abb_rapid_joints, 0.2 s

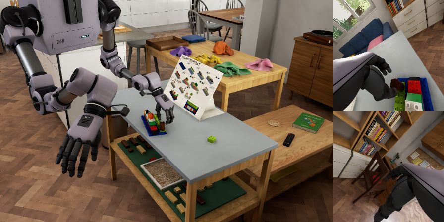R joints 42 5 84 139 93 -141, 662 -348 341, 5 -29 -96, 52 -81 27, 96, tips 15 -12 123, 26 105 124, 5 106 125, -16 106 122, -40 102 103. L joints -31 16 117 8 -49 10, 314 332 74, 0 0 -100, -100 0 0, 44, tips 15 -17 124, 23 -75 125, 5 -77 125, -12 -41 60, -27 -39 54. Torso joints 615. Base. Camera 1295 -698 869, -61 65 -46, 73 69 1
T_ROB_R: MoveAbsJ [41.7,5.1,84.2,139.3,93.3,-141.1], vmax, fine, tool0;
T_ROB_R: g_MoveTo 96.0;
T_ROB_R: Set_thumb [15.0,-12.1,123.1];
T_ROB_R: Set_index [25.9,105.4,124.4];
T_ROB_R: Set_middle [5.0,106.3,125.3];
T_ROB_R: Set_ring [-16.1,106.2,121.7];
T_ROB_R: Set_little [-39.7,102.0,103.2];
T_ROB_L: MoveAbsJ [-30.6,15.7,117.0,8.0,-49.0,9.7], vmax, fine, tool0;
T_ROB_L: g_MoveTo 44.3;
T_ROB_L: Set_thumb [14.8,-16.7,124.1];
T_ROB_L: Set_index [23.0,-75.3,125.1];
T_ROB_L: Set_middle [5.0,-76.7,124.6];
T_ROB_L: Set_ring [-11.5,-41.0,59.6];
T_ROB_L: Set_little [-27.4,-38.6,54.3];
Set_torso [614.5];
Set_base [0.0,0.0,0.0];

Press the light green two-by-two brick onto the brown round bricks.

T_ROB_R: MoveAbsJ [41.7,5.1,84.1,139.2,93.2,-141.1], vmax, fine, tool0;
T_ROB_R: Set_thumb [15.0,-12.0,123.1];
T_ROB_L: MoveAbsJ [-24.3,19.0,115.2,10.6,-52.9,10.9], vmax, fine, tool0;
T_ROB_L: g_MoveTo 54.6;
T_ROB_L: Set_thumb [14.8,-12.0,124.1];
T_ROB_L: Set_index [23.7,-81.4,125.1];
T_ROB_L: Set_middle [5.0,-82.3,125.3];
T_ROB_L: Set_ring [-11.5,-40.0,64.6];
T_ROB_L: Set_little [-26.7,-37.8,57.9];
